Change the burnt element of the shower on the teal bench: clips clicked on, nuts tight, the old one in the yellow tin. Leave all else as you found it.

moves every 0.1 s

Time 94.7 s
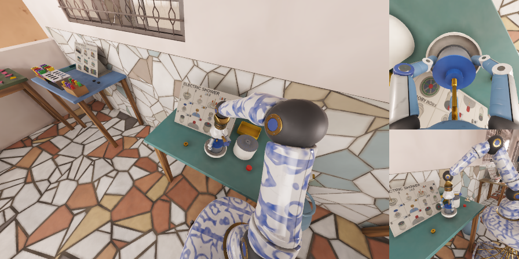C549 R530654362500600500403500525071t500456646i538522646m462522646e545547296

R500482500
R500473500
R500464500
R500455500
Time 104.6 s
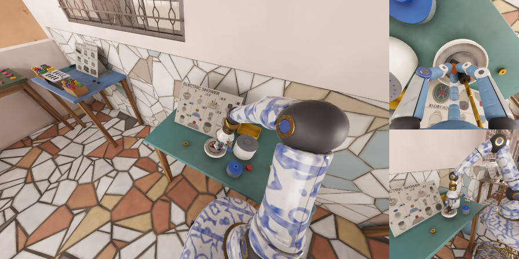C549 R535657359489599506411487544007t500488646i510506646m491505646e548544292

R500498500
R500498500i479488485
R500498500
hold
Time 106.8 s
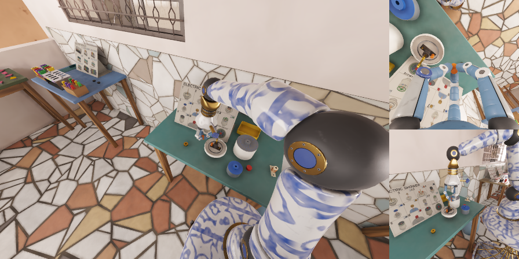C549 R506623351491600502403491522008t500487646i511507646m490506647e540537277

R462532520500494500500t500511494i488493492m513492492
R471539521500494500500i487492492
R480546517500494500500m514492492
R489551511501495500500
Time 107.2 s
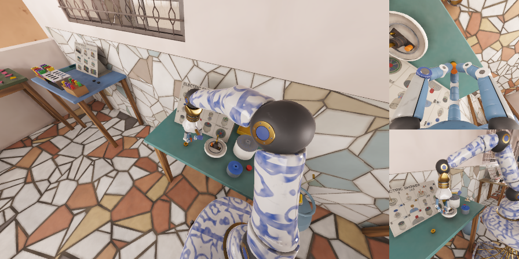C549 R493640358492600500401492513008t500488646i510507646m490506647e535546294

R496553506501495500500
R500553502501495500500
R501551500501495500500
R501543500501495500500
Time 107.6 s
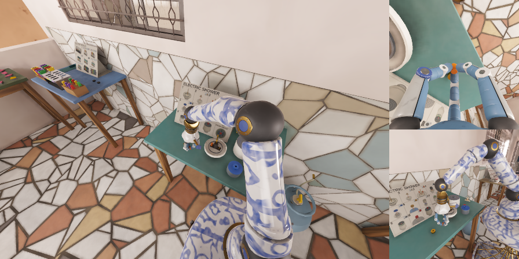C549 R491663360493600500400493506008t500488646i510507646m491507647e532554304

R501532500
R501521500501499500500
R501514500t500510495i490494494m512493493
R501506500t500509496i491495496m510494494
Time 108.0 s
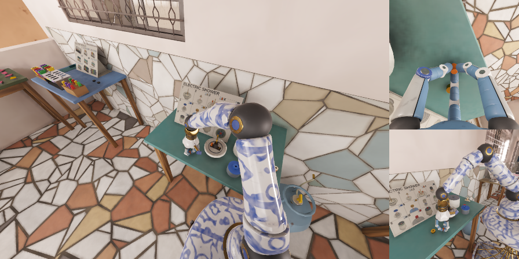C549 R491673360493600500400493502008t500488646i510507646m491507647e531558309

Rt500508496i492495496
Rt500509496i490494495m511493494
Rt500510495i488493493m512492493
Rt500508496i490495495m509494495
Rt500503499i497498499m503498499
Rt500499500i501500500m499500500
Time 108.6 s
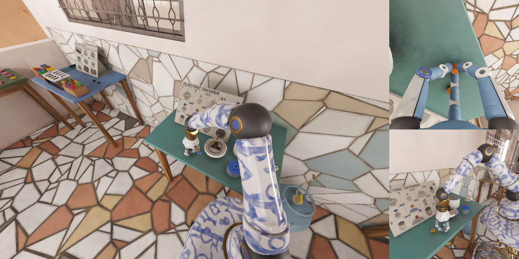C549 R491673360493600500400493502009t500488646i511507646m491507647e531558309

Rt500499500i501501500m499501500
Rt500498500i502501500m499501500
Rt500498500i502501500m498501500
Rt500494500i505503500m494503500
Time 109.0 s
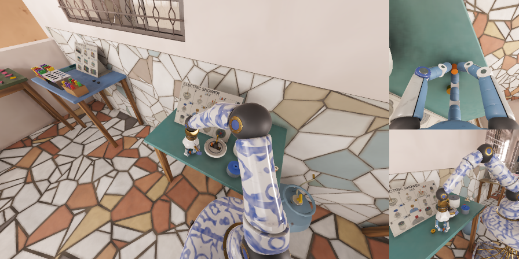C549 R492674360493600500400493502013t500485647i513508647m489508647e531558309

Rt500495500i504502500
Rm495501500
hold
hold
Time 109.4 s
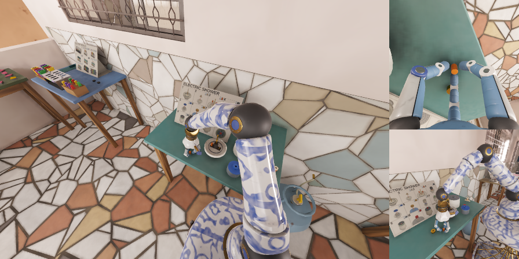C549 R492674360493600500400493502024t500480647i517510647m483510647e531558309

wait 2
R500499500
R500498500
R500494500
R500489500
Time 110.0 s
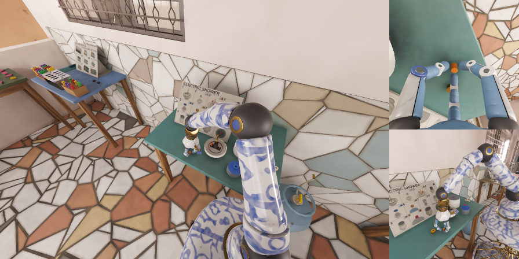C549 R492672360493600500400493503024t500480647i517510647m483510647e531558308

R501484500500505499500
R502481500501511499500
R503479500501515498500
R504479500501517498500
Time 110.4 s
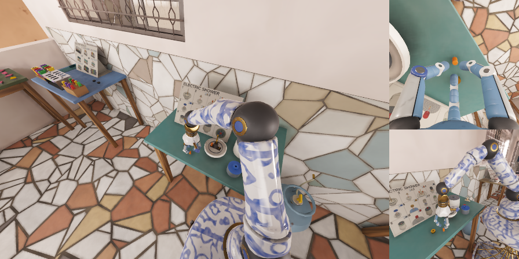C549 R493664360495600503402495519024t500480647i517510647m483510647e531554304

R506480501500517498500
R508481501500517498500
R510481501500518498500
R511482501501518498500
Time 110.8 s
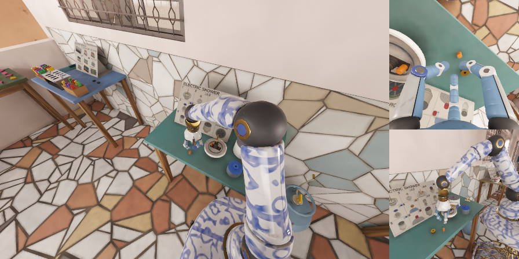C549 R496655361498600504410497544024t500480647i517510647m483510647e530549298

R513483502500518498500
R514483503500518497500
R514484503500518497500
R514485502500517498500
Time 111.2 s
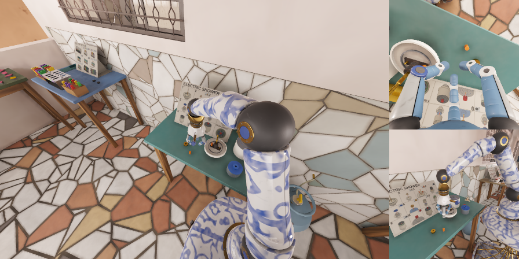C549 R502648362503600504425499567024t500480647i517510647m483510647e530547294

R515486502500517498500
R516486503500518498500
R516486503499518498500
R517487503499518497500
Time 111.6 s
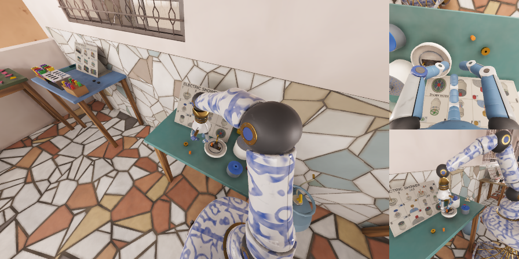C549 R509642362506600502445501584024t500480647i517510647m483510647e531545292

R516487503499517497500
R516486503499517498500
R517487503499518498500
R517488503499518498500
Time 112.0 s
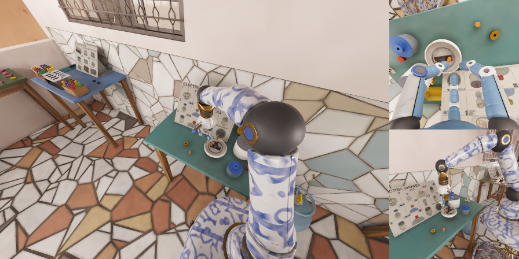C549 R516637364509600499470504595024t500480647i517510647m483510647e531545291

R518490503499517498500
R518493503499517498500
R516502503498518498500
R511512503498516498500
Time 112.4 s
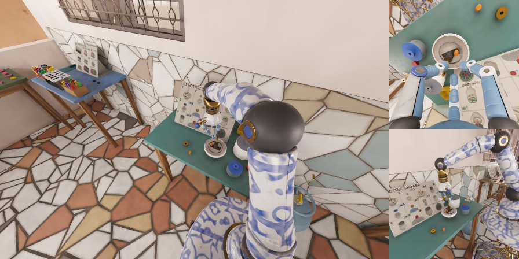C549 R523636365511599494495506600024t500480647i517510647m483510647e532545293

R506524501499510499500
R502531500
R500537500
R500538500
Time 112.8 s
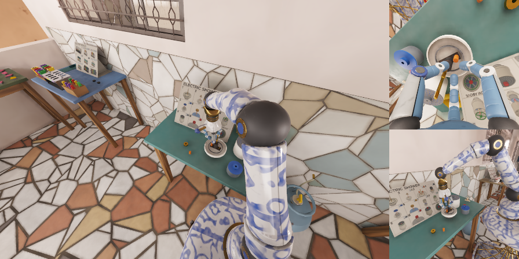C549 R524650365511599493501507600024t500480647i517510647m483510647e531549298

R500533499e493509510
R500523499
R500511500
R500503500
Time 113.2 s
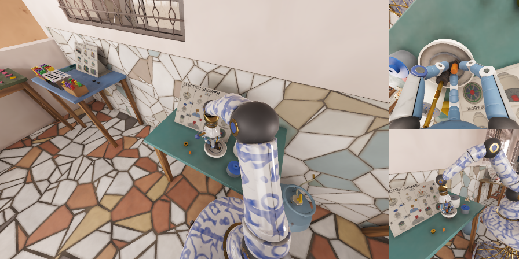C549 R524658365511599493501507600024t500480647i517510647m483510647e529552302

hold
hold
Rt500505500i495497500m505497500
hold
Rt500505500i495497500m505497500
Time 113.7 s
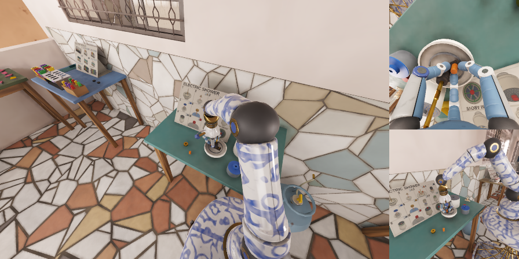C549 R524658365511599493501507600017t500484647i514509647m486508647e529552302

Rt500505500i495497500m505497500
Rt500505500i495497500m505497500
Rt500501500i499499500
Rt500510495i487492492m513493492
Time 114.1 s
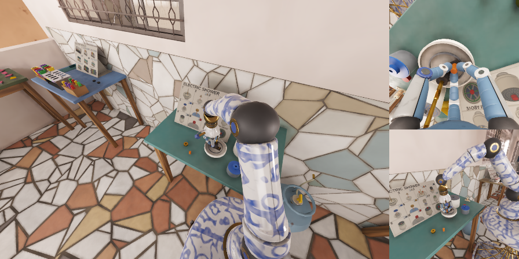C549 R524658365511599493501507600010t500487647i512507648m489506648e529552302

Rt500519488i476486481m524486481
Rt500520487i474485480m525486480
Rt500518489i478486483m522487483
R500498500i478486484
R500496500
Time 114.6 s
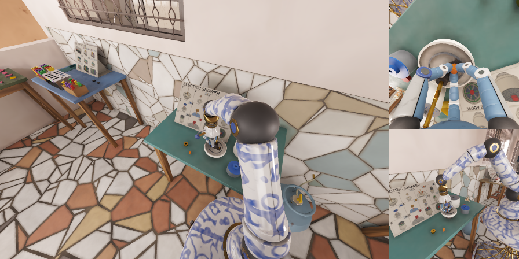C549 R524658365511599493501507600007t500488646i510506646m490505647e529552302

R500495500
R500495500t500520488i476484481m525486481
R500497500t500518490i479486484m522487484
hold
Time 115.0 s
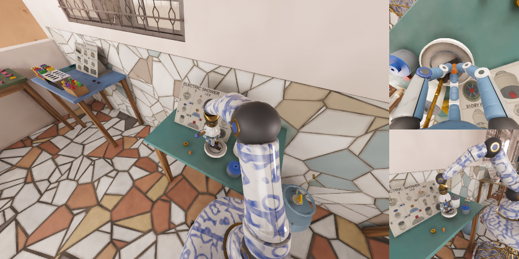C549 R524656365511599493501507600007t500488646i510506646m490506646e529552301

R500499499
R500499500
hold
R500499500
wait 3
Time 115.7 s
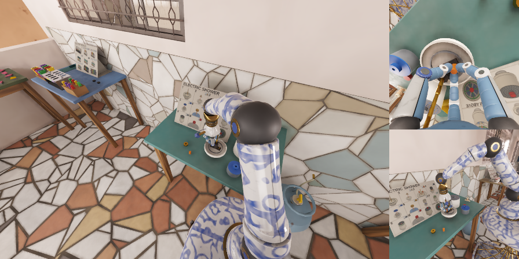C549 R524656365511599493501507600007t500488646i510506646m490505646e529551301

R500491500t500515492i482488488m518489487
R499483501500498500500t500513493i485489490m516490489
R492482506501495501500t500511494i487490491m514491491
R484488512501492501500t500510495i488491492m512492492
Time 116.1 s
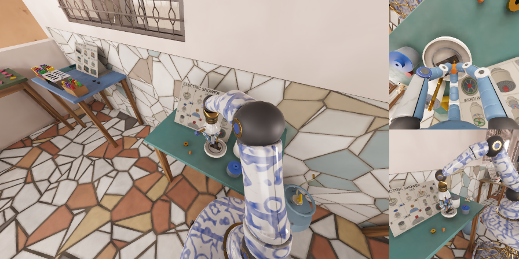C549 R523651366511599494498506600008t500487646i510506646m490505646e529550299

R474500520500489501500t500510495i489492493m511493493
R467512525500488502500t500509496i490493494
R465522527501486503500
R466528526501485503500t500511495i488492493m512493493
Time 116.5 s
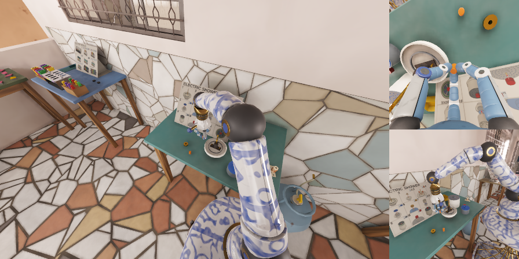C549 R510654376509599496480506598008t500487647i511506646m490505646e525558307

R472533521501486502500t500512494i487491492m513492492
R480535515502488502500
R489531509502490502500
R495523504501493502500
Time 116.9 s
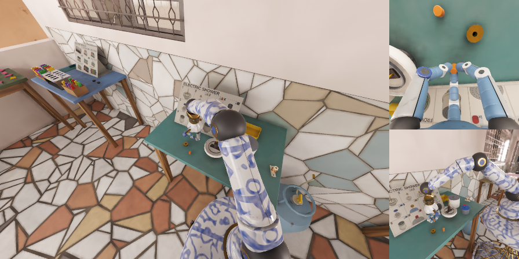C549 R501668383508600498462504592008t500487647i511506646m490505646e521569315

R499517501501496502500
R500511500t500508496i492494495m508494495
R500506500
hold
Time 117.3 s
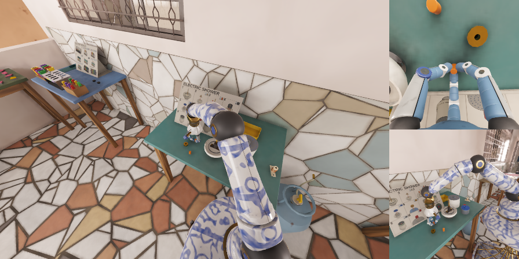C549 R500673384506600499459503591008t500487646i511506646m490505646e521572317

Rt500509495i490493494m510494494
Rt500511494i489492493m511493493
Rt500508496i491494495m509494495
Rt500503499i497498498m503498498
Rt500499500i501500500m499500500
Rt500499500i501501500m499501500
Rt500498500i502501500m498501500
Rt500498500i502501500m498501500
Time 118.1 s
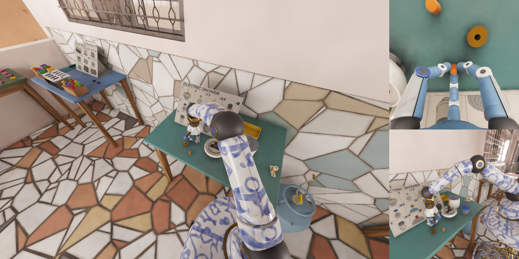C549 R500674384506600500459503591013t500485646i513507646m488506646e521572317

Rt500494500i505503500m494503500
R500499500t500489500i509505500m490506500
Rt500488500i511506500m488507500
Rt500492500
